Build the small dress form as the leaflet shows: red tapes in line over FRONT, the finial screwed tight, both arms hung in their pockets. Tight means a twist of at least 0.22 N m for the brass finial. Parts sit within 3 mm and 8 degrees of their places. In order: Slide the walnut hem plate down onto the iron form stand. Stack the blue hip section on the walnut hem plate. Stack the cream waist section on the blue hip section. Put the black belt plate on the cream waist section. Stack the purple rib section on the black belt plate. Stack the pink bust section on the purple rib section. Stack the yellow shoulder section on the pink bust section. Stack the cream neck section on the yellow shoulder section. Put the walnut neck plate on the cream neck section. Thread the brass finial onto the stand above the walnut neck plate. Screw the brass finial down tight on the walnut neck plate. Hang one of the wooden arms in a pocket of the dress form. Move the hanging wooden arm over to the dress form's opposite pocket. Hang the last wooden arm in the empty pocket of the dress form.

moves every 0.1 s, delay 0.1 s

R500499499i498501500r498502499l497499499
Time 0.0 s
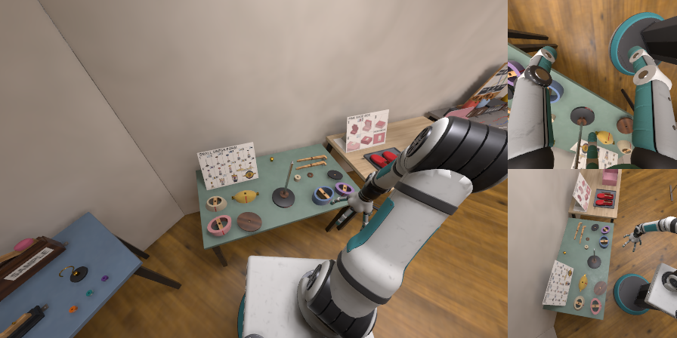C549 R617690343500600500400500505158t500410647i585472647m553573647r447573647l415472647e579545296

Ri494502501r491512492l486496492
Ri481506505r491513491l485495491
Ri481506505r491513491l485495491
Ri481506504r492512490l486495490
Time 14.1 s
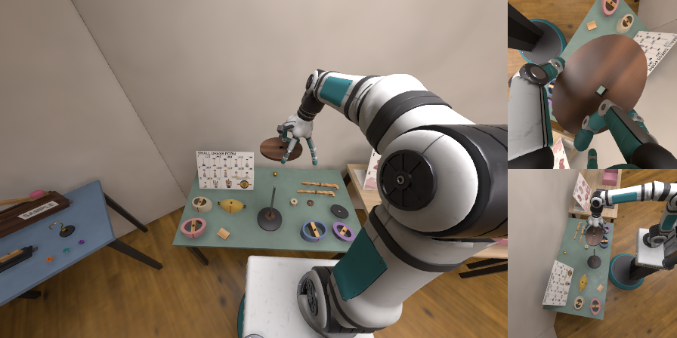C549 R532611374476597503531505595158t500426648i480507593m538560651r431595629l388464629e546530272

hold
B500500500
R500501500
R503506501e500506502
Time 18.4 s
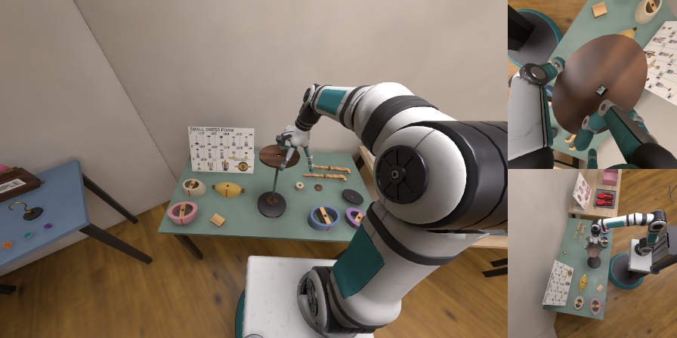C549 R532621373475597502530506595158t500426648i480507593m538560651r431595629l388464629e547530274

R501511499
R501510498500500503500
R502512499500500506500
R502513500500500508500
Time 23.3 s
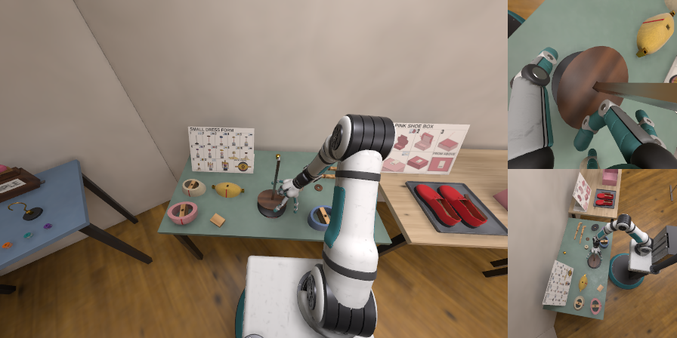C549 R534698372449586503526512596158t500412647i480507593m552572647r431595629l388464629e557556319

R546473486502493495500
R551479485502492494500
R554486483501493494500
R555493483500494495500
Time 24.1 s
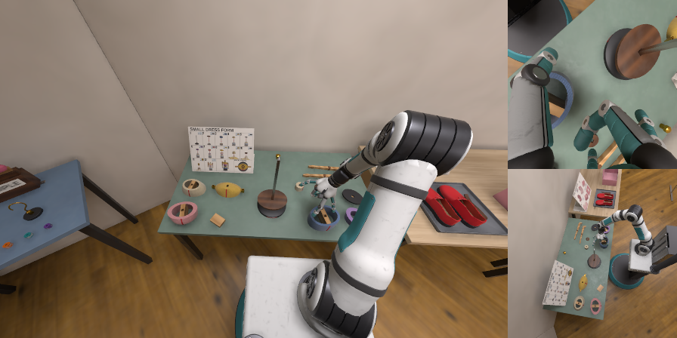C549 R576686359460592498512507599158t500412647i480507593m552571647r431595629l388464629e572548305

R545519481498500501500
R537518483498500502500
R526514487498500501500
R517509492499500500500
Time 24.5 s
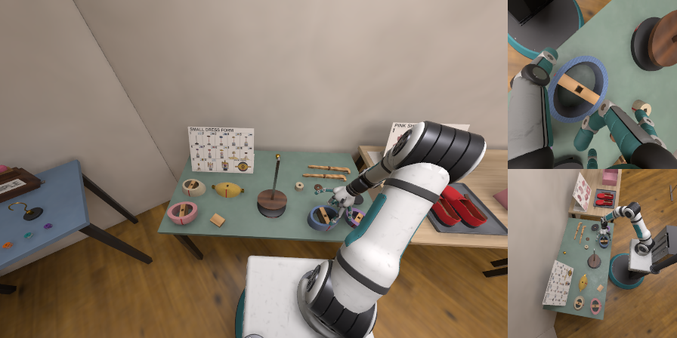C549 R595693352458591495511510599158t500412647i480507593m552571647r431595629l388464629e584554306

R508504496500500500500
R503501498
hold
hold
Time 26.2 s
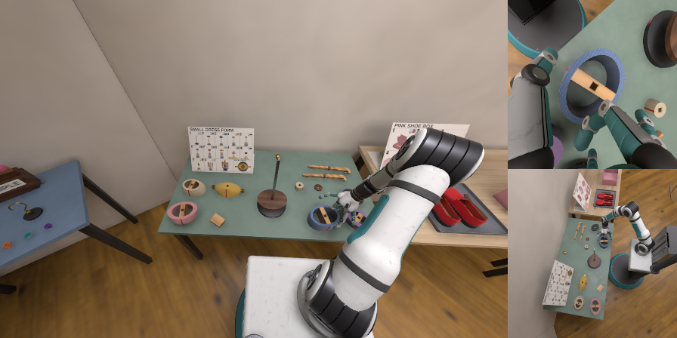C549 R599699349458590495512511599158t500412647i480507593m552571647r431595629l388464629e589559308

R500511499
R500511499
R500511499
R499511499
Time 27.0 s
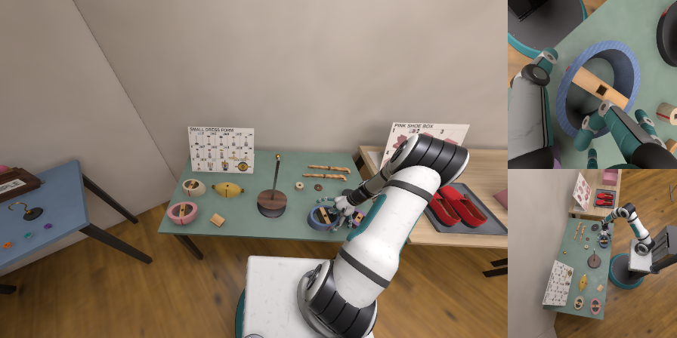C549 R599710349458590495512511599158t500412647i480507593m552571647r431595629l388464629e592566312

hold
hold
Rt500506500m498498500
Rt500508500m491487504
Rt500509500m488484505
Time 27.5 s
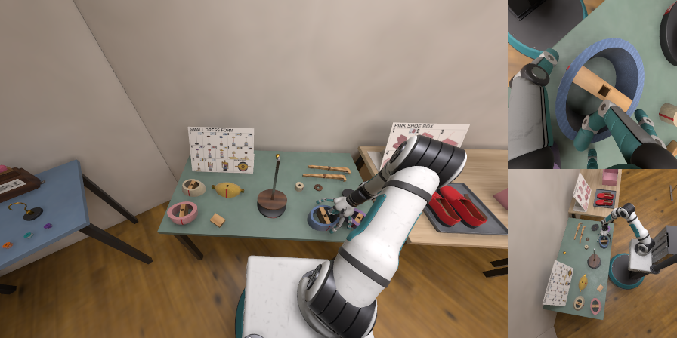C549 R599711349458590495512511599158t500415647i480507593m551569647r431595629l388464629e593566312

Rt500510500
Rt500509500m491488503
Rm491487502
Rm490487502
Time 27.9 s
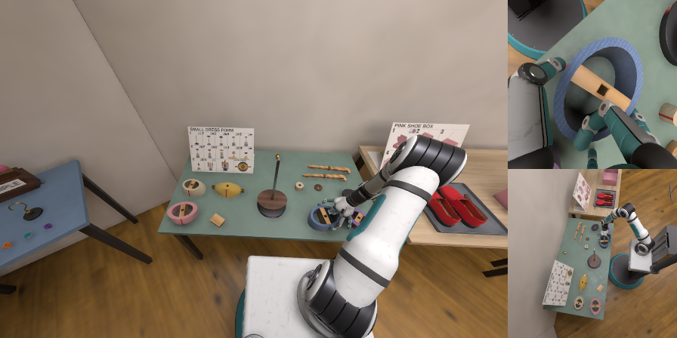C549 R599711349458590495512511599157t500427647i480507593m541556652r431595629l388464629e593566312

R499500499499500500500t500503499m490486501
Rt500506500m489485501
Rt500509500
Rt500511501
Rt500514501
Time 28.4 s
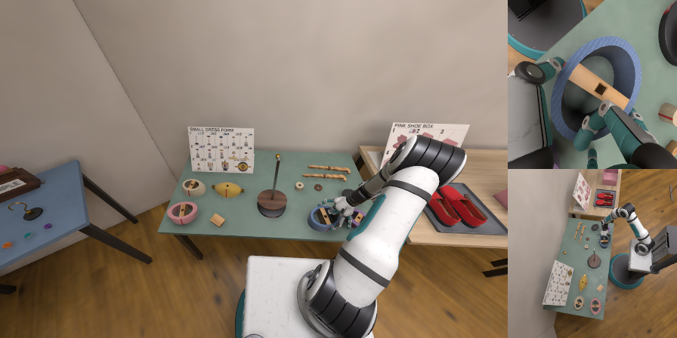C549 R599711349457590495512511599156t500426646i480507593m538554652r431595629l388464629e593566312

R500499499t500516501
R500492499
R500482499
R497467500500501499500
R493455500
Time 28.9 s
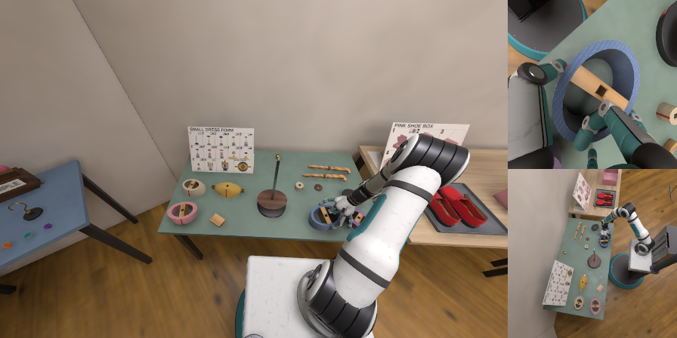C549 R599707349458590495512512599155t500429647i480507593m536557652r431595629l388464629e591564311

R487447500500502500500
R482445500499504500500
R477444500499505501500
R475444500499505501500
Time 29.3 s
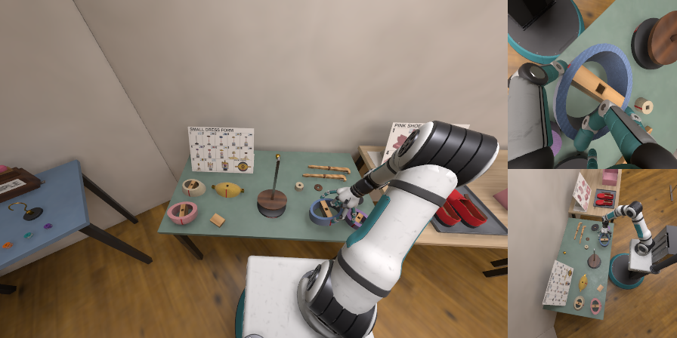C549 R594687349459591496516511598153t500431647i480507593m535556652r431595629l388464629e582550302

R473444499500504501500
R473445498500504501500
R473445499500505501500
R473445500500504501500
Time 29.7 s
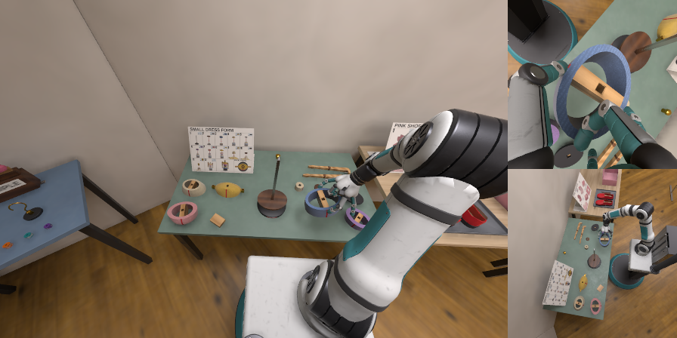C549 R583663349458591499523512597152t500431647i480507593m535556653r431595629l388464629e568537288

R472446500500503501500
R472446500500503501500
R471447501501503501500
R471447502501502501500
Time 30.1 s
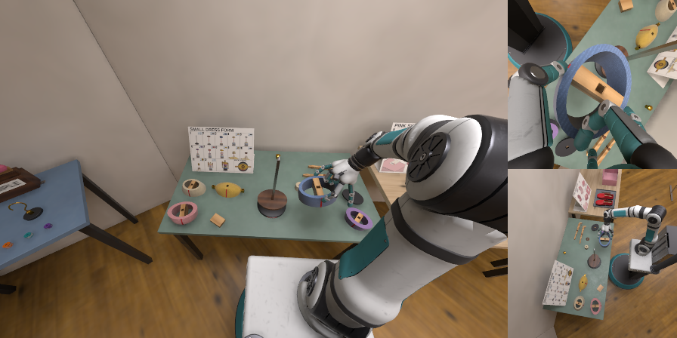C549 R570637350459591502529511595152t500431647i480507593m535556653r431595629l388464629e553529269

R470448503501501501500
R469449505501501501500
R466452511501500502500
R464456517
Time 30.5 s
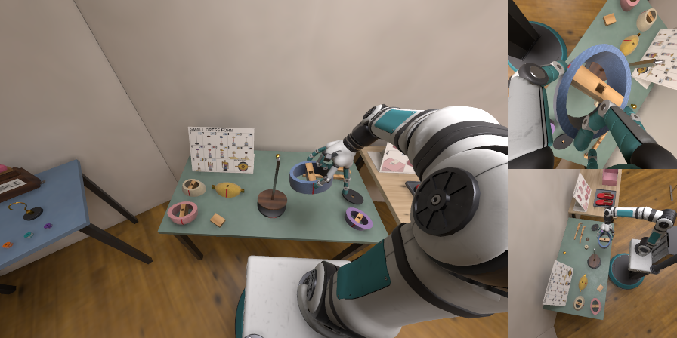C549 R556616352459591504531510594152t500431647i480507593m535556653r431595629l388464629e548528258

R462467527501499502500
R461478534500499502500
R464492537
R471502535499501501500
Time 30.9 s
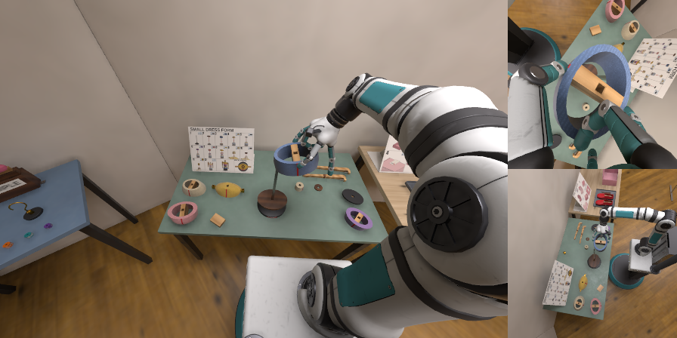C549 R540603364457590503530510595152t500428646i480507593m533554653r431595629l388464629e548529265

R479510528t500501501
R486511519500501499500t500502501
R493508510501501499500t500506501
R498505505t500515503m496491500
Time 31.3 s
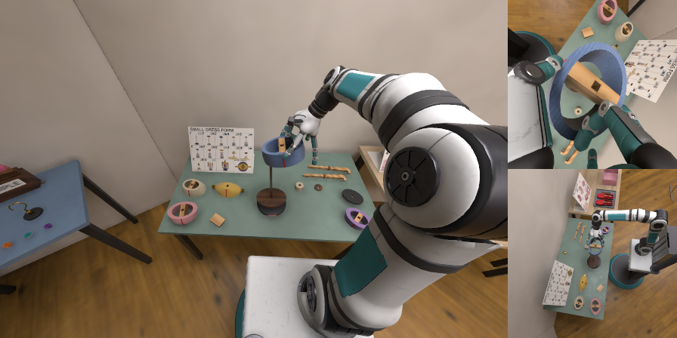C549 R532605373457590502530512595153t500420645i480507593m530548653r431595629l388464629e548530273

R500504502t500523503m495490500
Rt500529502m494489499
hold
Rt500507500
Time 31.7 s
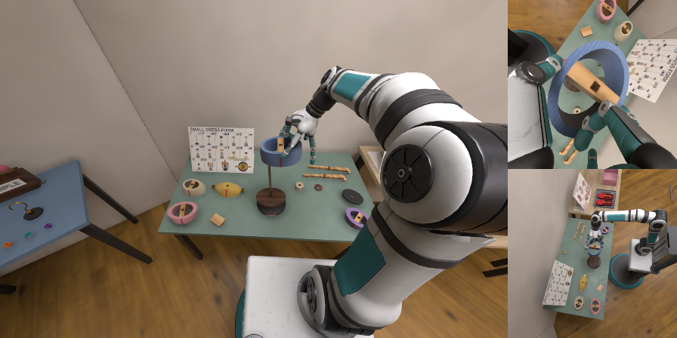C549 R531606374457590502530512595152t500423647i480507593m528550653r431595629l388464629e548530273

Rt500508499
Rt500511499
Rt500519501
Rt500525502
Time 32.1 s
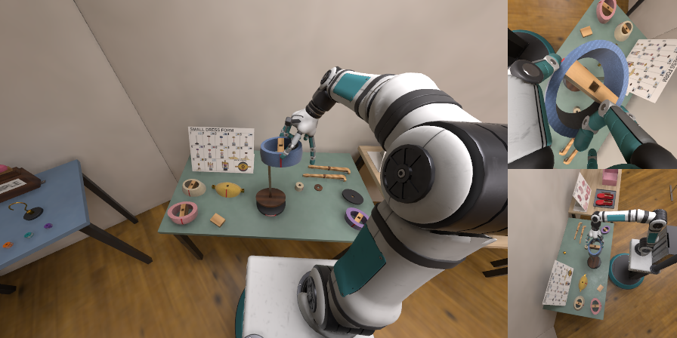C549 R531606374458590503530511595152t500420644i480507593m526548653r431595629l388464629e548530273

Rt500528503
R504503498
R507504494
R508503492
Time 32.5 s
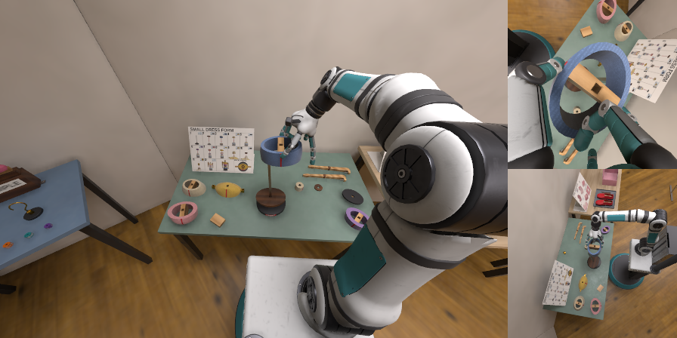C549 R531606374458590503530511595151t500426646i480507593m529553652r431595629l388464629e548530273

R508503492
R508504492
R508504492
R509504492
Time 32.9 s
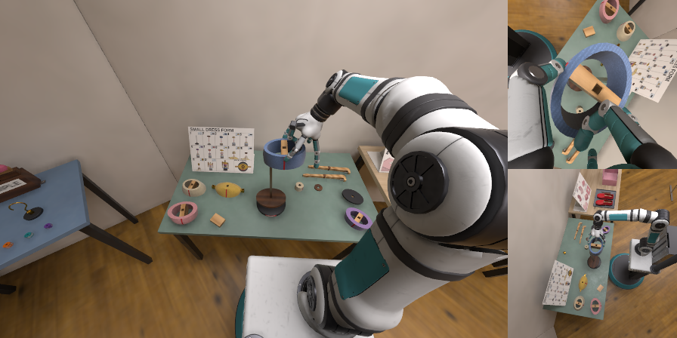C549 R534607370457590503530511595151t500427647i480507593m529554652r431595629l388464629e548529270

R509503493
R508503493
R508504492
R508504492
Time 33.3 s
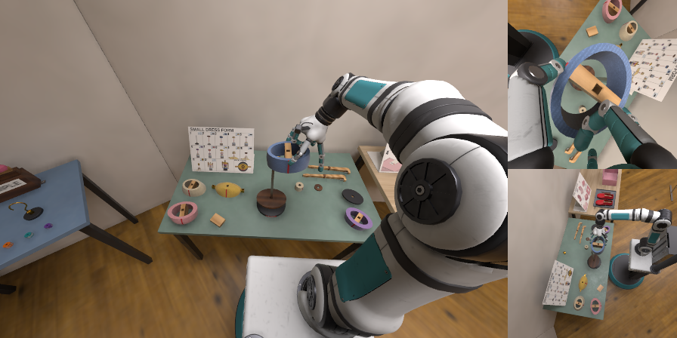C549 R538607366457590503530511595151t500427647i480507593m529554652r431595629l388464629e548529267

R508503492
R507503492
R508503493
R508502494
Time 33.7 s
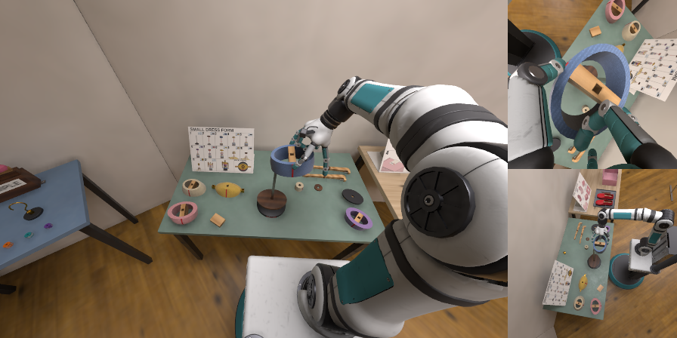C549 R541608362457590503530511595151t500427647i480507593m529554652r431595629l388464629e548529263

R507502494
R505501495
Rt500497498
Rt500494497
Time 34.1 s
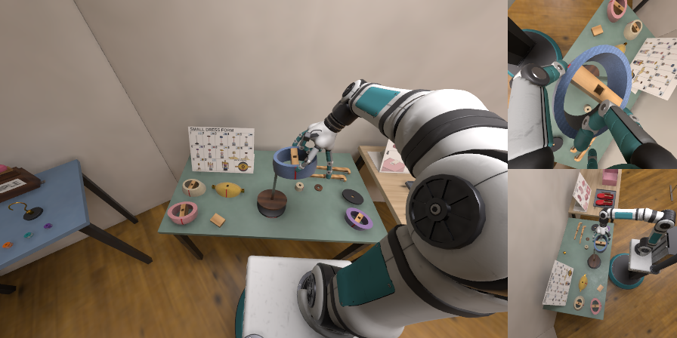C549 R543609359458591503531511595151t500431648i480507593m531557652r431595629l388464629e548528261

R502499499t500493497
Rt500500499
Rt500509503
Rt500519505
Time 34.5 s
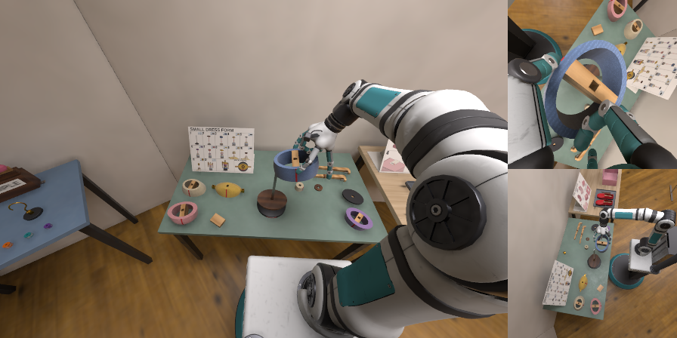C549 R543609359458591503531511594153t500418643i480507593m527546653r431595629l388464629e548528261

hold
R502499499t500511502
Rt500514500
Rt500517499
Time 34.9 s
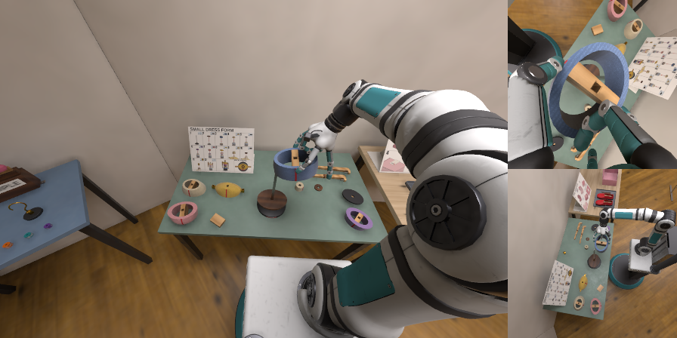C549 R543609359458591503531511594152t500424647i480507593m528551653r431595629l388464629e548528261

Rt500519499
Rt500520499
Rt500519500
R506500498
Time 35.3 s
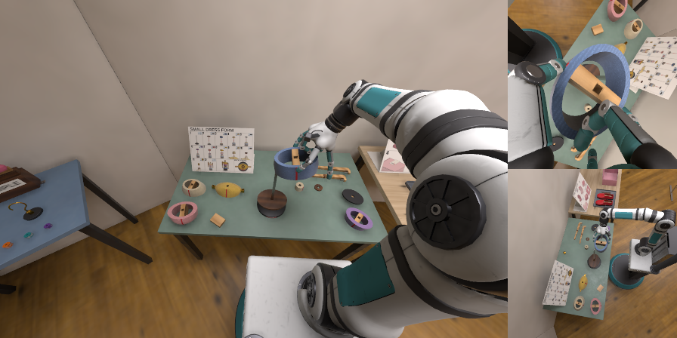C549 R544609359458591503531511594151t500429646i480507593m530555652r431595629l388464629e548528261

R515501496
R524506495501500501500
R528514495
R527526495501500501500
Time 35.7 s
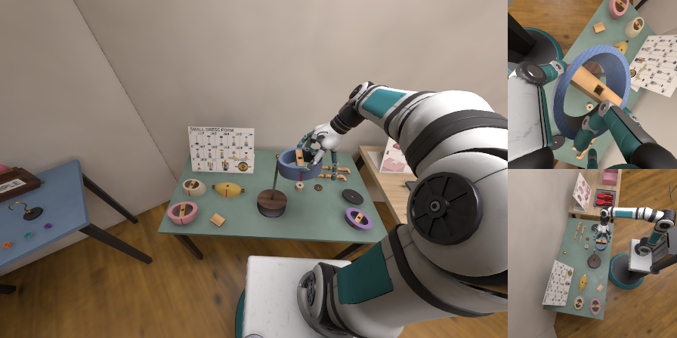C549 R549610358458590504531510594151t500430646i480507593m531556652r431595629l388464629e548528261

R523538496501500501500
R519547496501500501500
R518551497502500501500
R518552496502500501500
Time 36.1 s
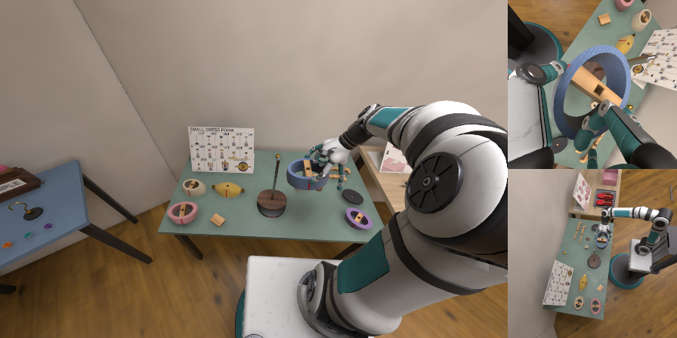C549 R559626357456590505531510595151t500430646i480507593m531556652r431595629l388464629e551529267

R518553496502500501500
R518553496502500501500
R518552496502500501500
R518552496502500501500
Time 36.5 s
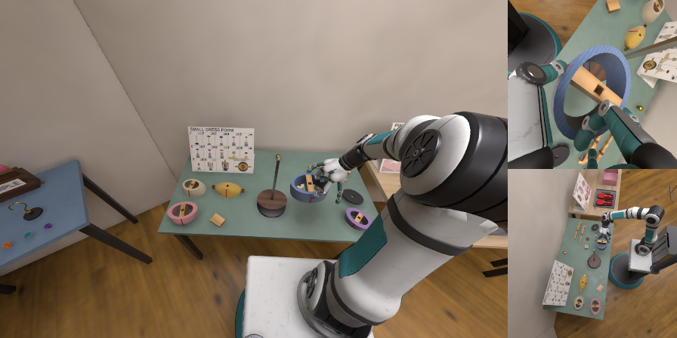C549 R566649356454588507530508595151t500430646i480507593m531556652r431595629l388464629e558532279

R518552496
R518552496501500501500
R518552497502500501500
R518552496502500501500
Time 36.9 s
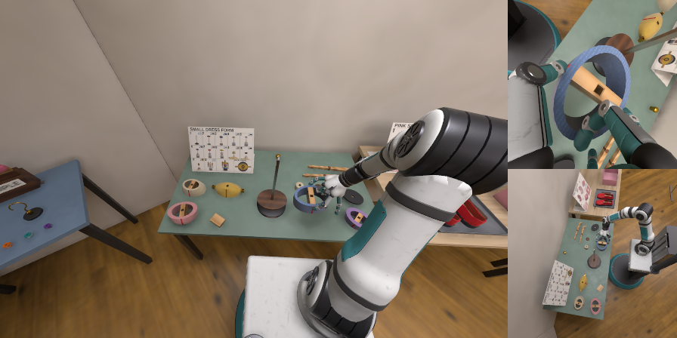C549 R573672355452587509529507595151t500430646i480507593m531556652r431595629l388464629e569540293

R517550496502501500500
R514544496502501500500
R511534497
R506524498501500500500
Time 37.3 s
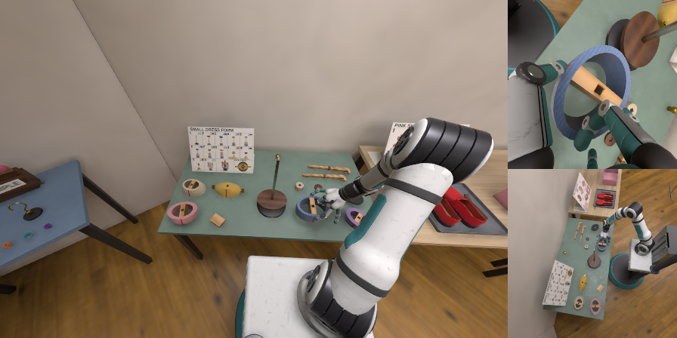C549 R580693354450586511530505595151t500430646i480507593m530556652r431595629l388464629e581552304

R503517499
R501513499
R500512499
R500512499
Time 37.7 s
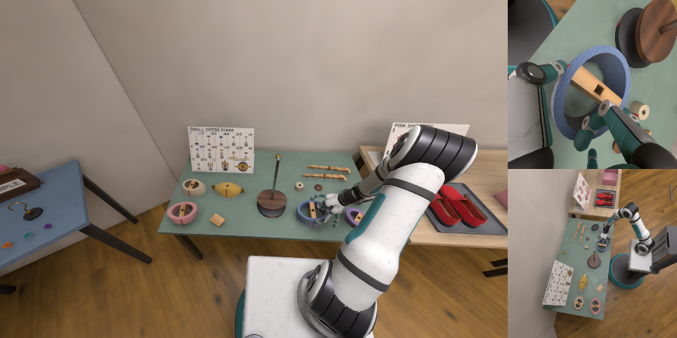C549 R582703353450586512529504595151t500430646i480507593m530556652r431595629l388464629e586558309

R500512499
R500508500
R500503499
hold
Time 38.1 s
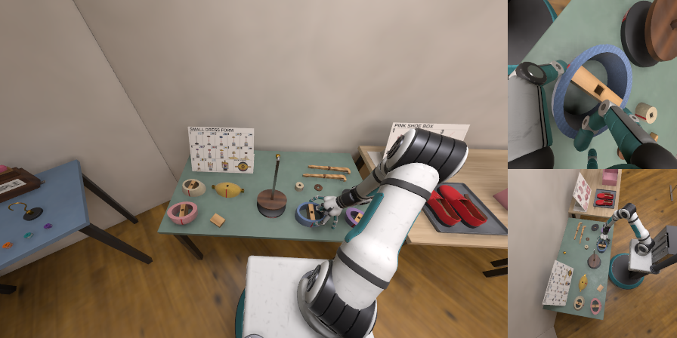C549 R582708353450586512530504595151t500430646i480507593m531556652r431595629l388464629e588562311

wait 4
R499499500
hold
hold
R499499499
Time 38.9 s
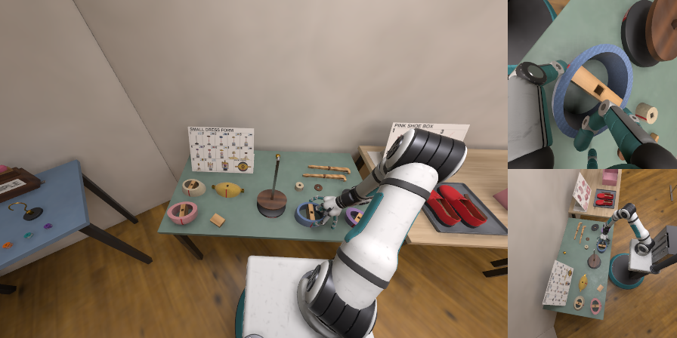C549 R582708353450586512530504595151t500430646i480507593m531556652r431595629l388464629e588562311

hold
Rt500491500m506508499
Rt500495501m511511498
Rt500497502m515514496
Rt500496501m514512496
Rt500494500m510507496
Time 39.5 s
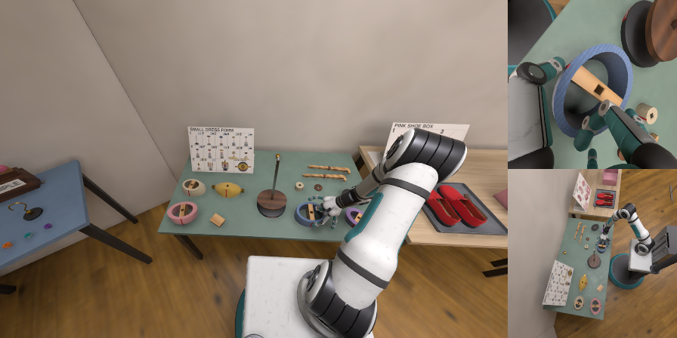C549 R582708353450586512530504595158t500425647i480507593m540566651r431595629l388464629e588561311

Rt500492500m505501498
Rt500493500
Rt500494499m501498499
hold
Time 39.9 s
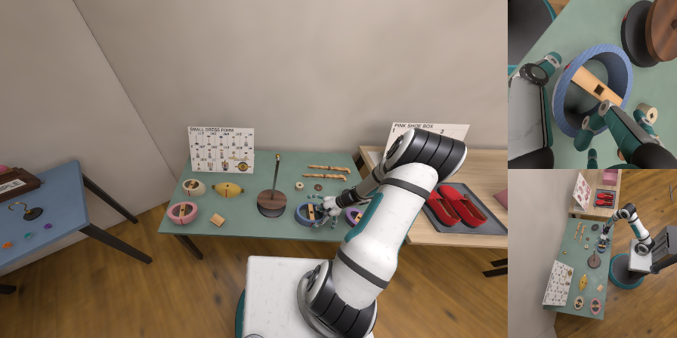C549 R582708353450586512530504595158t500417647i480507593m549571647r431595629l388464629e588561311

hold
R500501499498501499500m501500500
R500503499496502497500
R500504499495502496500
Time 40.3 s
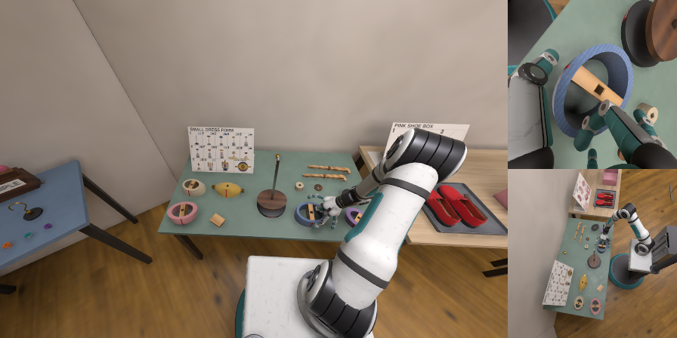C549 R582708353451586511530505595158t500414646i480507593m550569647r431595629l388464629e587562312

R500504498496502496500
R501504498496502496500
R500503498496502497500
R500502499497501498500
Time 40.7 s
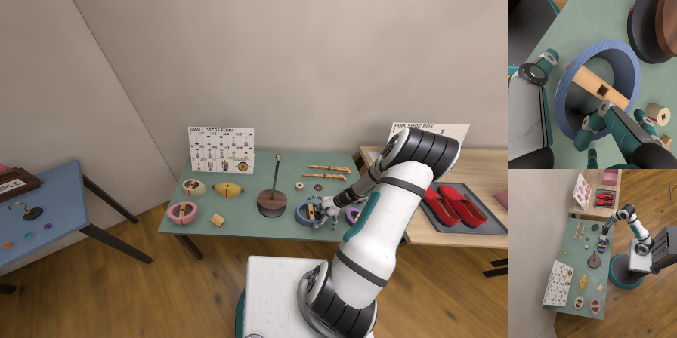C549 R582710353456590507534509594158t500414646i480507593m550570647r431595629l388464629e586562313

hold
hold
hold
Rt500512500m495493501
Rm489484504
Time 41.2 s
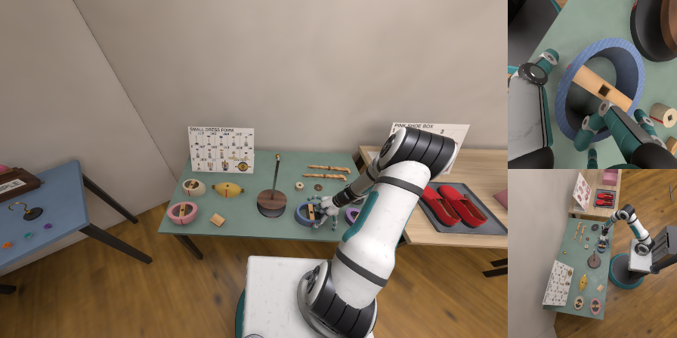C549 R582711353458591505535511593158t500414646i480507593m550570647r431595629l388464629e585562314

Rt500512500m489484504
Rm493490504
Rm494492503
Rm494493503
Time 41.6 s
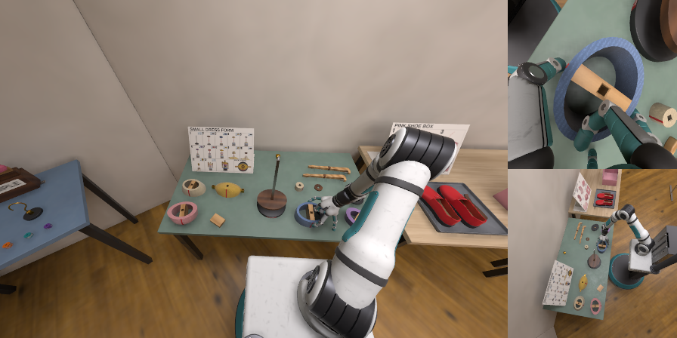C549 R582711353458591505535511593158t500427647i480507593m542557651r431595629l388464629e585562314

Rt500503500m492490503
hold
Rt500504500
Rt500505500
Rt500506500
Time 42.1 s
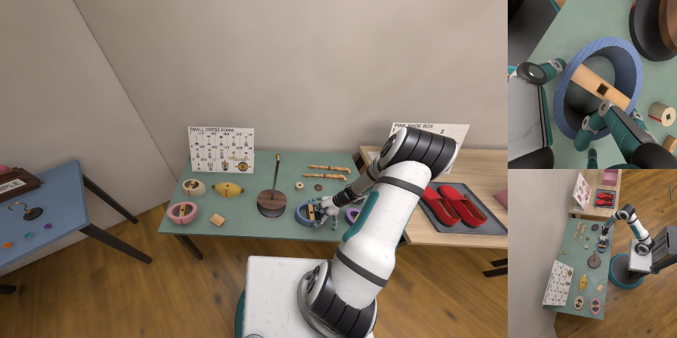C549 R583711353458590506535511593157t500428646i480507593m541556653r431595629l388464629e585562313

hold
R500499499
R500492499
R499482499
R499468500
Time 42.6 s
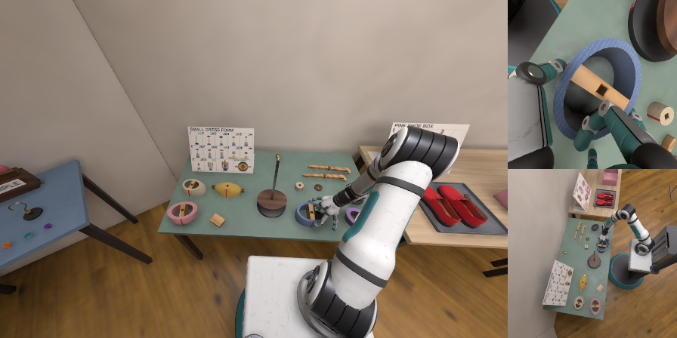C549 R582709353458590505535511593156t500428646i480507593m538556653r431595629l388464629e585561313

R499455503
R498446506500501500500
R496442509500502500500
R495440511500503501500
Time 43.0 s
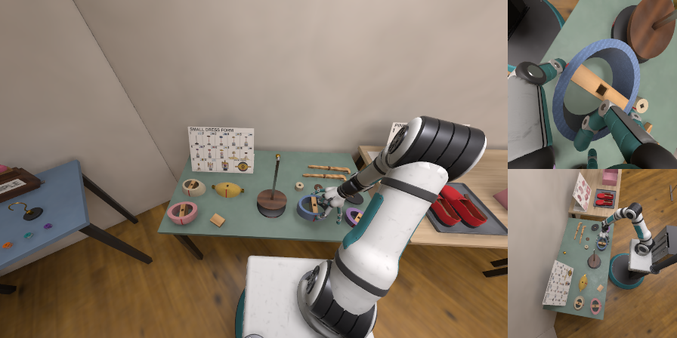C549 R582689355458591506536511593155t500428646i480507593m537556653r431595629l388464629e578550304

R494440512500503501500
R494440512499503501500
R494440511499503501500
R494440511500503500500
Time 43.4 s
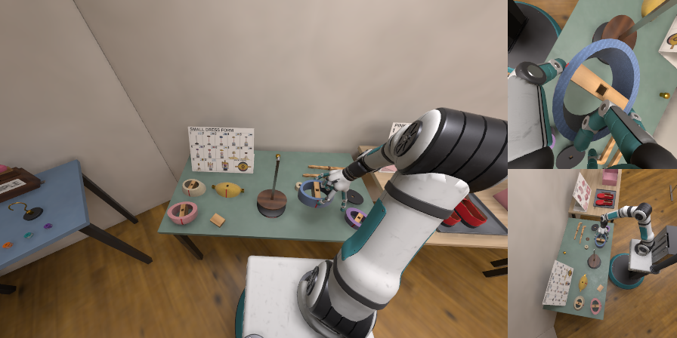C549 R579664360459591507540511591155t500428646i480507593m537556653r431595629l388464629e568539292

R492440510500504500500
R491440510500505500500
R490441510501505501500
R488441510501505501500
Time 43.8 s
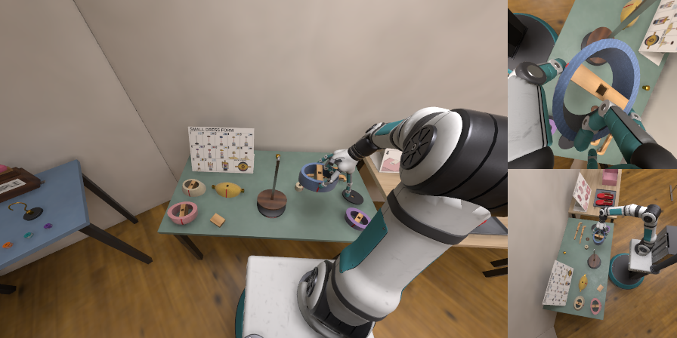C549 R576639365460591510547511588155t500428646i480507593m537556653r431595629l388464629e560533281

R487441509501505502500
R483443508502504502500
R477446508502502502500
R467452507501500502500
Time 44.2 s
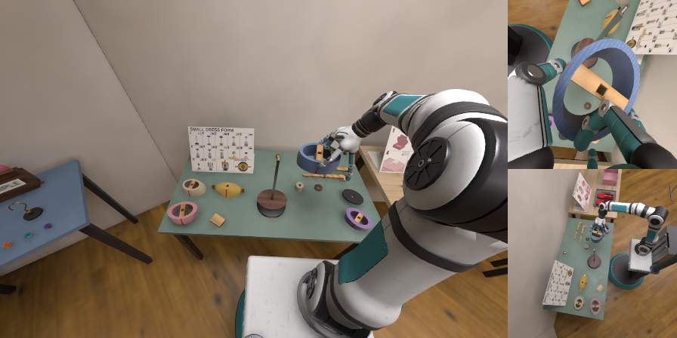C549 R569614369459590515552510585155t500428646i480507593m537556653r431595629l388464629e554530272

R458461506500497502500
R450476505500493502500
R446489504499490501500
R448501503499489500500
